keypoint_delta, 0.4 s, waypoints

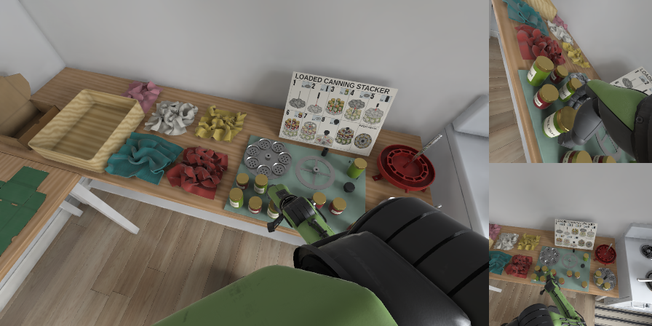R 114 757 311, 11 99 5, -35 -1 94, 60, tips 15 10 124, 24 84 126, 7 84 125, -10 40 66. Base. Head -25 57. Camera 853, 0 84 54, 100 0 0

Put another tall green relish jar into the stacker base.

R500503500497499508503499492t500505500i500496500m500495500r500500500 B501500500 E503497
